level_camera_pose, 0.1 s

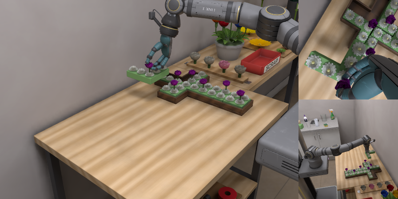R -2 483 1099, -70 56 -45, 47 83 30, 16, tips 13 24 104, 18 53 105, 3 52 105. Base. Camera 647, -1 49 87, 100 1 0
R500621525430556455547583530016t500500500i500500500m500500500 B500500500

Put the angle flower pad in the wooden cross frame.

R500621525430556455547583530002t501507498i499495498m500498499 B500452500
